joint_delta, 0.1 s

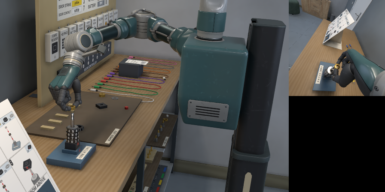R joints 99 45 -101 111 115 -47 -12, 439 11 155, -22 9 -97, 29 96 3, 6, tips 17 32 106, 18 61 108, 7 45 63, -10 43 56, -22 42 51. Torso joints 642. Base. Camera 16 1088 605, 17 -93 -32, -98 -20 6

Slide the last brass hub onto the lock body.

R488487512489517484459494t501503497i501493496m500500500r500500500l500500500 B500500500
